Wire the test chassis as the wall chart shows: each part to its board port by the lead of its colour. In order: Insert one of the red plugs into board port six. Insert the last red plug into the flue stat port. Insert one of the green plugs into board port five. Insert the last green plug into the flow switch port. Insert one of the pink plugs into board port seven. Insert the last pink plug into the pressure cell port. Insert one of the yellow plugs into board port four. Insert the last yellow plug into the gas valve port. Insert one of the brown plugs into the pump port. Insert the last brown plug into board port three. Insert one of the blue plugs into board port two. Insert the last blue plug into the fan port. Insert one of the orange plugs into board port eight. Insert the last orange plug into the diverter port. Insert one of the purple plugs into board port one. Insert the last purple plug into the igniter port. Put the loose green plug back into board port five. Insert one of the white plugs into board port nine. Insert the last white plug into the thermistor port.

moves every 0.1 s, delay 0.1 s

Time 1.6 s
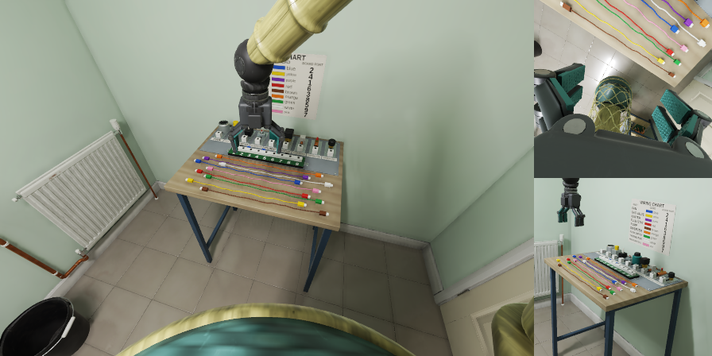C544 R494585375500600501600500497112e560460300

hold
B504500502
B513500507
B525500513
B537501520
B547501525
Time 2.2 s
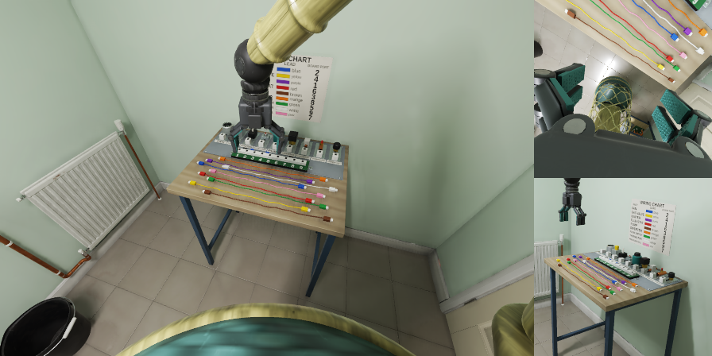C544 R494584375500600501600500497112e560460301

R498501502 B554501527
B558502530
B558502530
B556501527
B550501525
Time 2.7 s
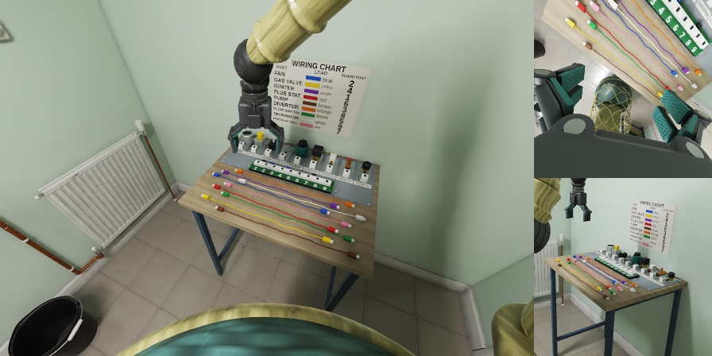C544 R494585375500600500600500497112e560460300

B540501522
B530501516
R500499497 B517500508
hold
hold
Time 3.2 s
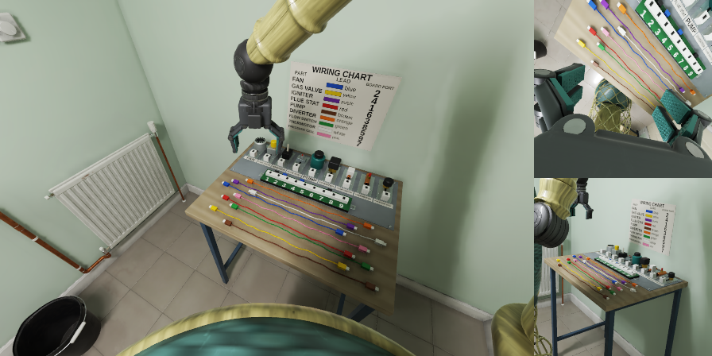C544 R494585374500600500600500497112e560460299

hold
hold
hold
hold
hold
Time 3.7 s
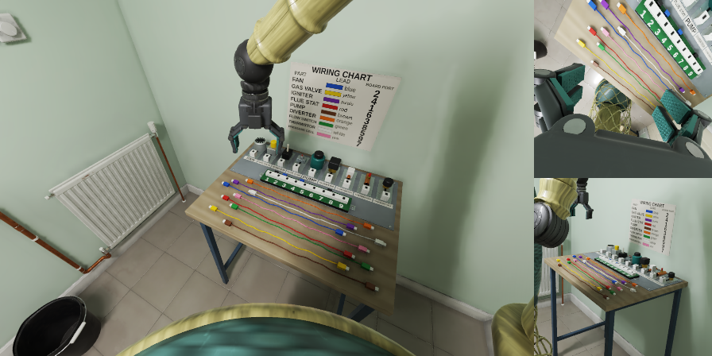C544 R494585375500600500600500497112e560460300

R505504496498498500496
R511511494496495499485
R519518490494491498500
R526523485491488498484
R532527481489486497500
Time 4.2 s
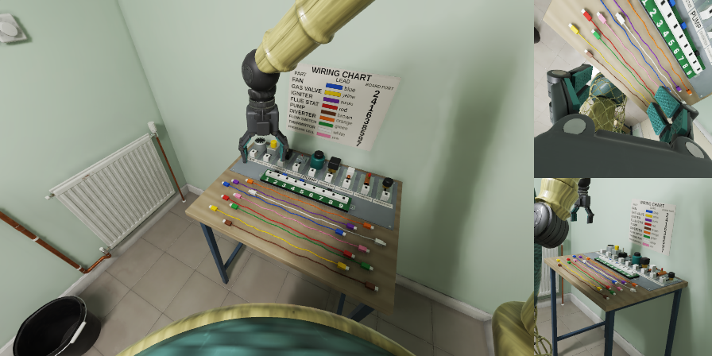C544 R502592370503600492600498510087e567464305

R536531479488485497491e526518521
R537532479488484497500e525520521
R538532478487483496492e521520520
R538530478488483495500e515518518
R539529477488483494492e511516516
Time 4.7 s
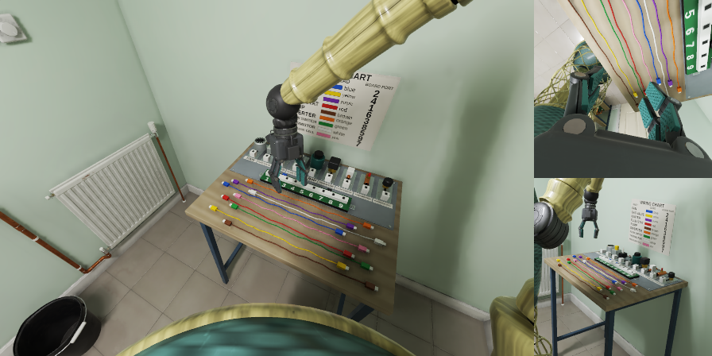C544 R520607360513596474593498537070e577472314

R540528477489483494500e507515514
R540527478490482494491e504513513
R541525478490482493500e500511512
R541524477491482492500e497510511
R541522477492482491500e493508509
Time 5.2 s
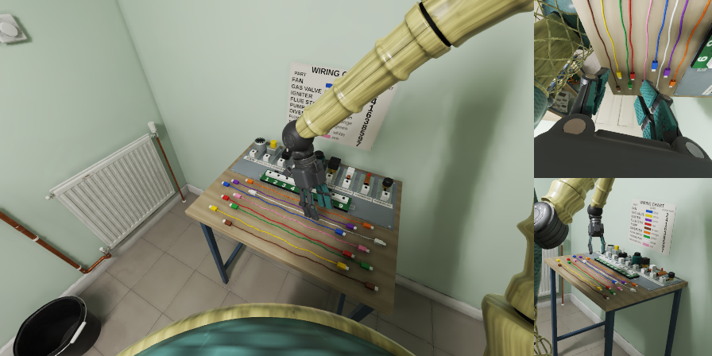C544 R545624346536585463573499568053e582481322

R542522477492481491500e490507510
R538523480492483492500e486510513
R532526483493485491500e481514518
R522529488494489491500
R512530493495494492500
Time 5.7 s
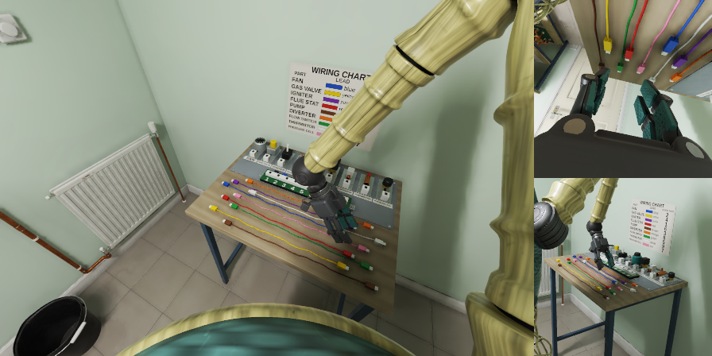C544 R564638336559573465550500586053e574488331

R504526497497497494500
R501519499498499496500
R500509500
R500503500500500499500
hold
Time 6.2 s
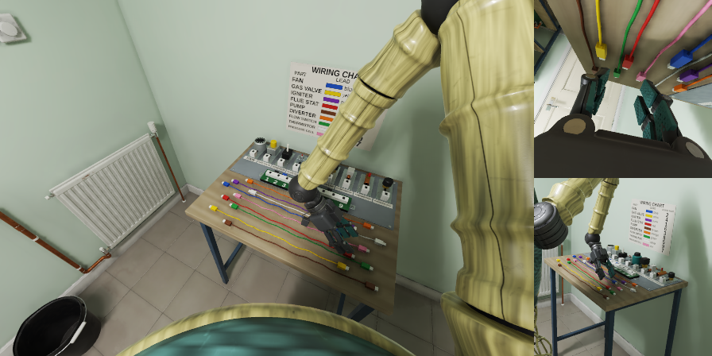C544 R565647335565567464548501587053e567496338

hold
hold
R500501499498500497493e495506505
R501503499496500493485e486513510
R500506500495500490500
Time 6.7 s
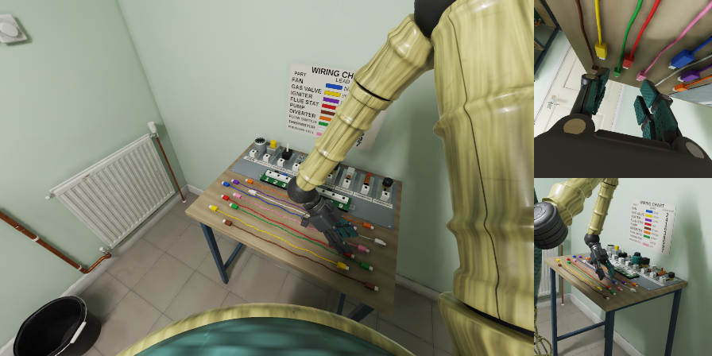C544 R565647335567564463548501587047e565498339

R500507499494500488492
R500506498493500488500
R501506499493500488495
R501507499494500489500e479526513
R501508498495500490500
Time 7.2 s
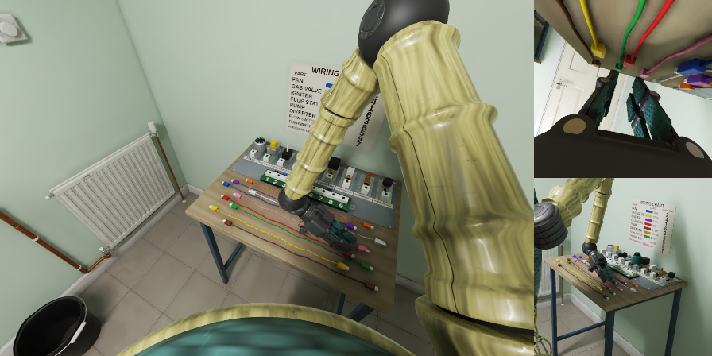C544 R566651335579541455549500587026e550512348

R501509499497500493497
R501510499498500497500
R501510499499500499500
R501509499
hold
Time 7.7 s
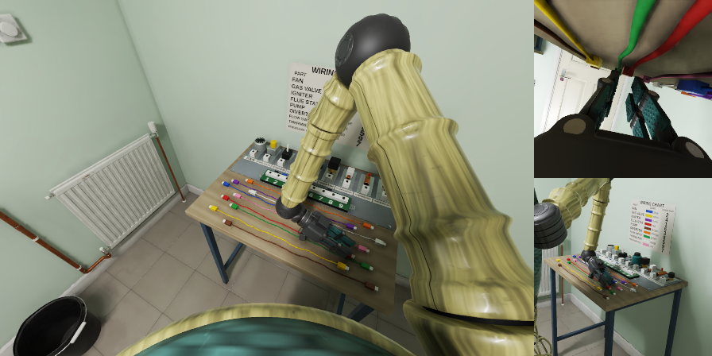C544 R567656334582534454549500587023e545519351

hold
R500500500500500500485
hold
R500500500
hold
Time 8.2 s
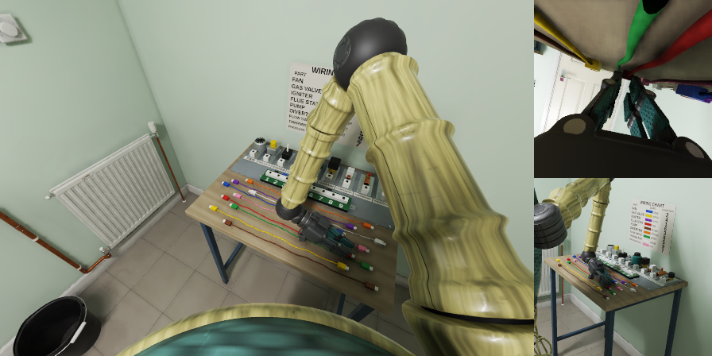C544 R567657334582534454549500587015e545521351

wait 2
R500491500
R500481500e504481492
R500469501501500501500e510471487
R499461505502500503500e514461481
R498459514505500508500e524453475
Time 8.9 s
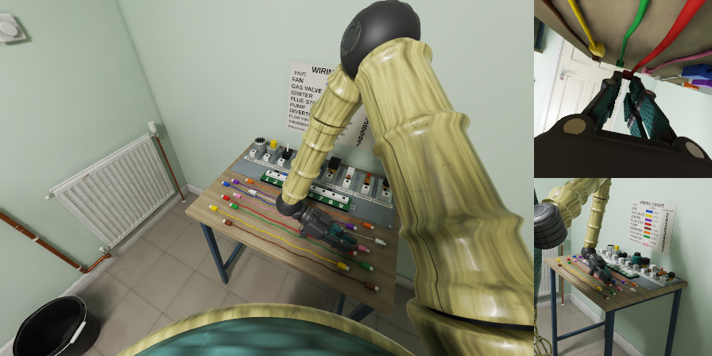C544 R567647335581536455549500587015e549508346

R497460524507500513500e536450469
R497464532510500519500e548453466
R496469537512500522500e555459465
R495473540513500523500e559468466
R495475541513500524500e562478467
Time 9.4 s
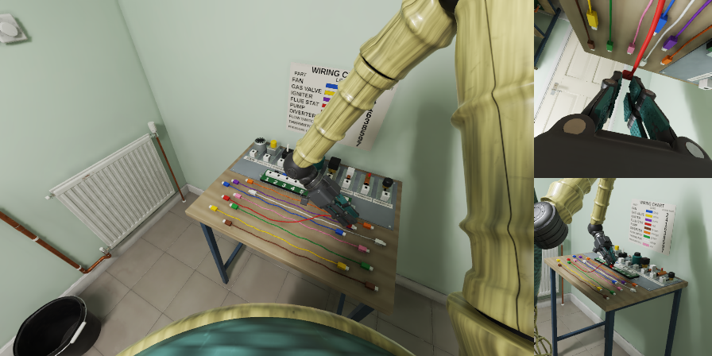C544 R565629348568563462548500587015e568488331

R495479542513500525500e563487469
R495483543514499525500e563497473
R494488544515499525500e564507477
R493492544514500526500
R493496545514500527500
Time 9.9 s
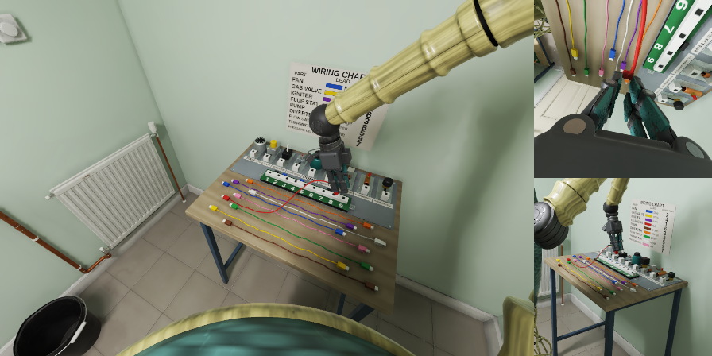C544 R562618372531593483547500588015e602483316

R494499545514500527500
R493502544514500527500e559539491
R494506541513500525500e553545495
R495516533511500521500
R496526524509500516500
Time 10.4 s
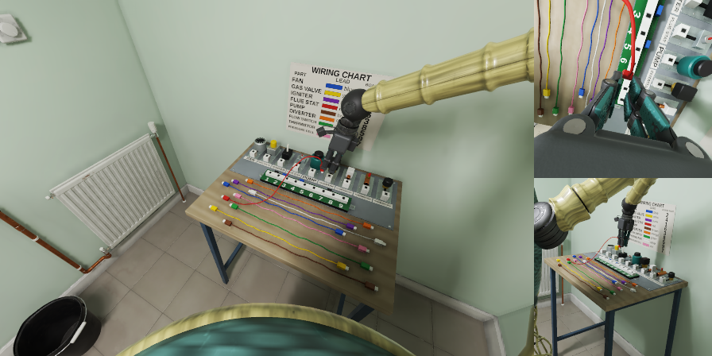C544 R558617397480598508546502589015e635505312

R497533513505500509500
R498534505502501503500
R498529500
R499521498e500510507
R500510499e501507504
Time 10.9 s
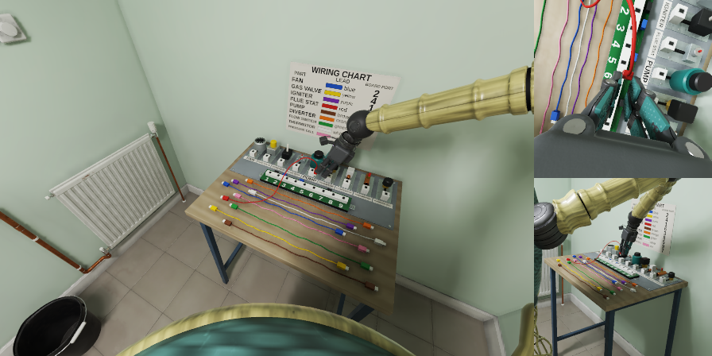C544 R557632402469594514547502589015e638513316

R500504499
R499500500
hold
hold
hold
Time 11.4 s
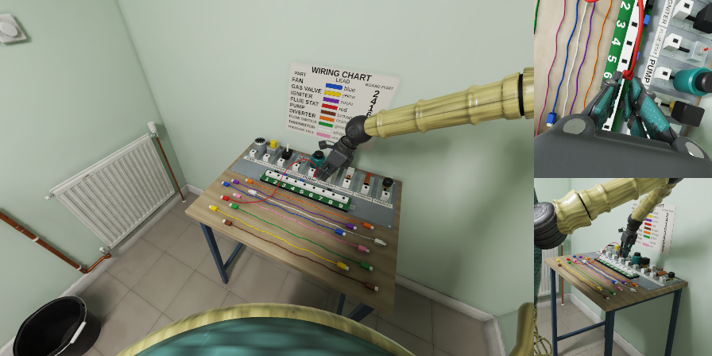C544 R557635402469594514547502589015e638515317

R501507498
R501514496501499500500
R501519495
R502520495
R501518496
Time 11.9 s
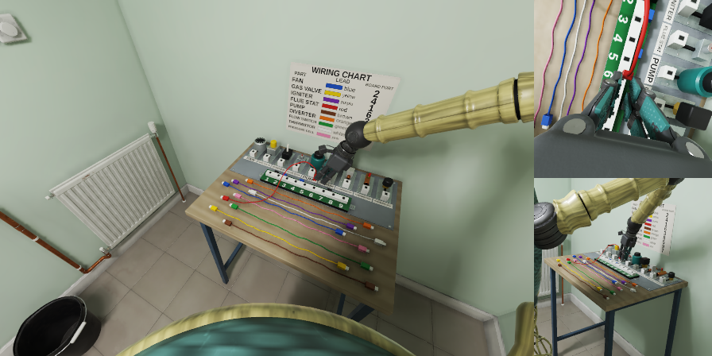C544 R558641401469594515546501589015e638517319

R500513498
R500509499
R500507500
R499506500
R499506500
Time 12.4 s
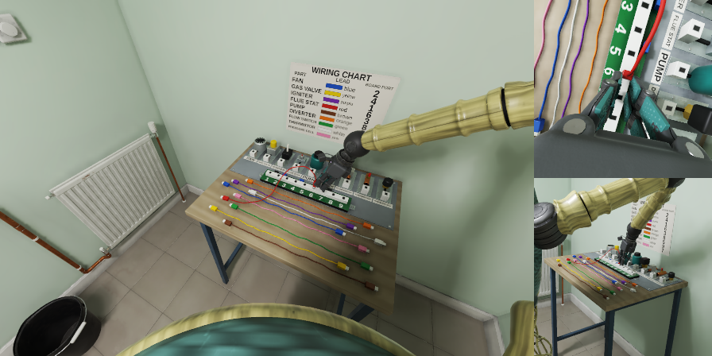C544 R558647400469594515546501589015e637519321

hold
hold
R500502500
hold
hold
R500505500
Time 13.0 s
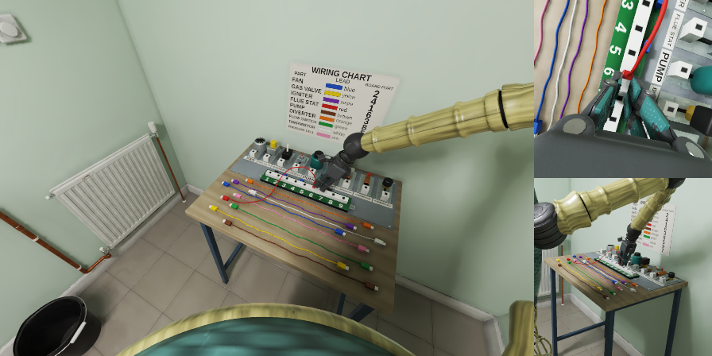C544 R558648400469594515546501589015e637520321

R500507500
R499509500
R499511500
R499511500
R500508500
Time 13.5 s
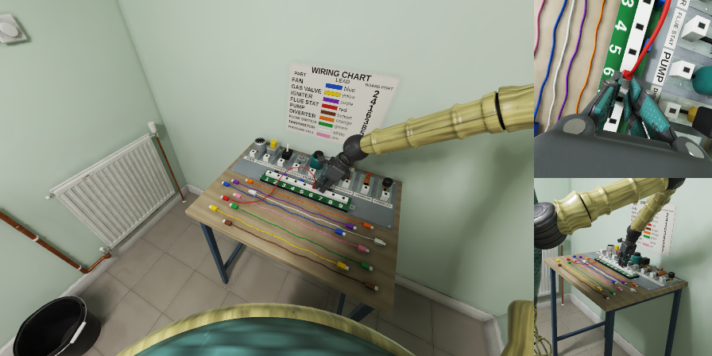C544 R558650400468593516546501589015e637521322

R500506500
R500504500e499502502
R500501500
R500499500
R500498500
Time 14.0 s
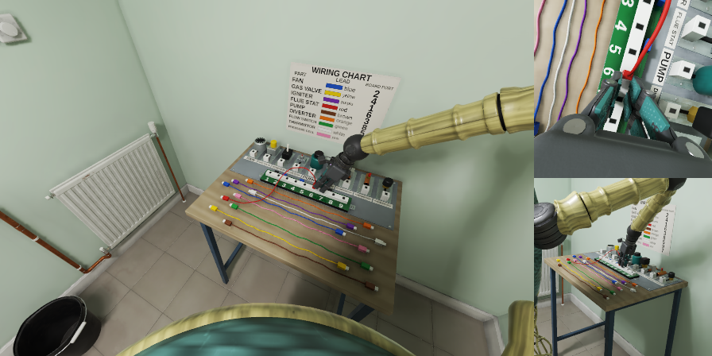C544 R558650400469594515546501589015e637521321

hold
hold
R500498500
hold
R500498499500500500511
hold
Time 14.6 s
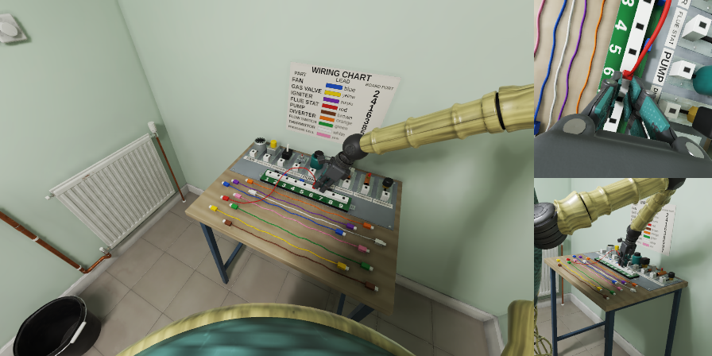C544 R558650400469594515546501589016e637521321

hold
hold
R501496500
R503488498
R506478496
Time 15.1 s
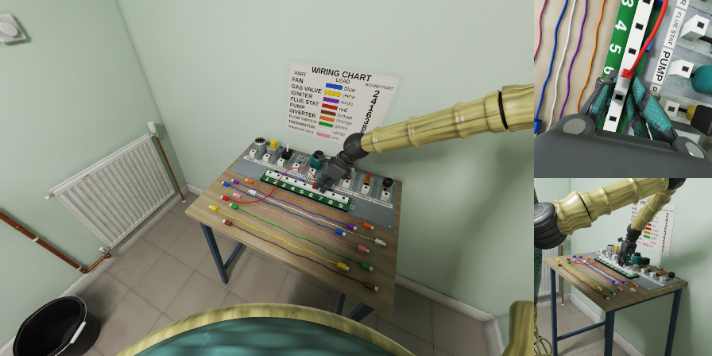C544 R558648400469594515546501589026e638520321

R510468494
R511462494500501500503
R510458494499503500500e512484475
R500462493496509499504e498477484
R486471494493518497500e476466499
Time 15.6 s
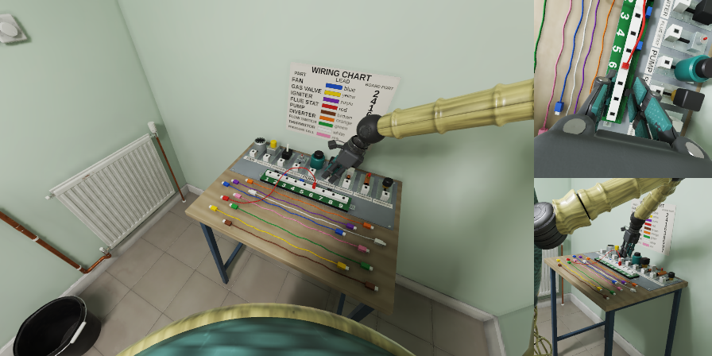C544 R563627397470594515552503586032e642510308

R474481497490525496505
R466489498489528495500
R464494498489529495505
R464495498489529496500
R465495498489529496504
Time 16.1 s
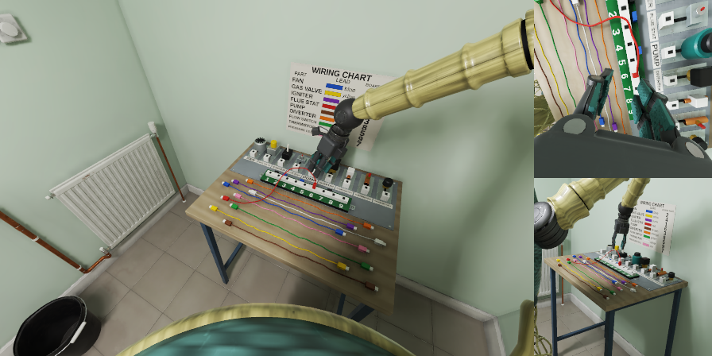C544 R548621395483598509585510552042e620493315

R464496497489529496500e446484516
R463496498489529497500
R463498498489529499500
R464499498489529500505
R463501497489529501500
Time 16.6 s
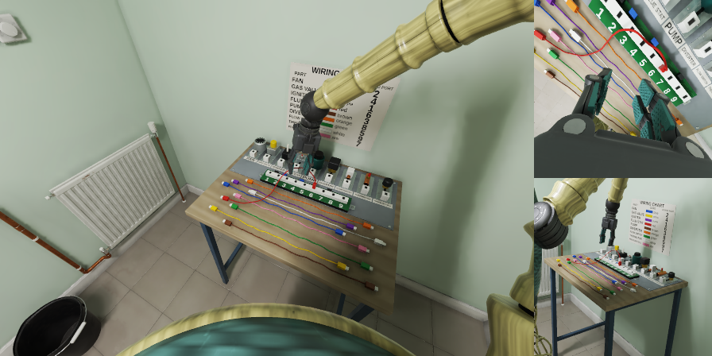C544 R528619394489599496599511497050e591484323

R463502498490528502503
R463503498491529504500e479506510
R464504498491529505503e486508510
R464506498491529507500
R463507499492529508500
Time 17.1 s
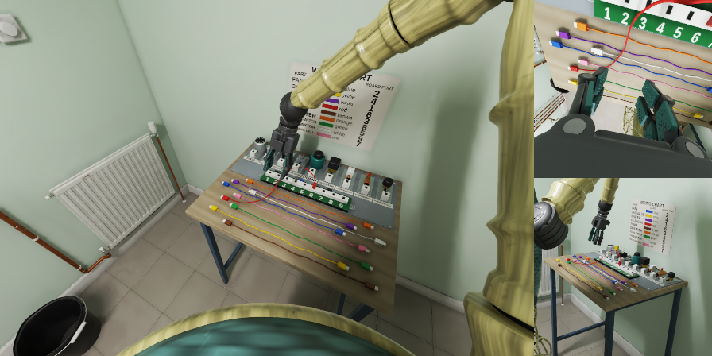C544 R508621393478596486582510443058e576486329

R462508499493529509500
R463509498494529510504
R465511498495528511500
R465511499495528511500
R465512499496529512500
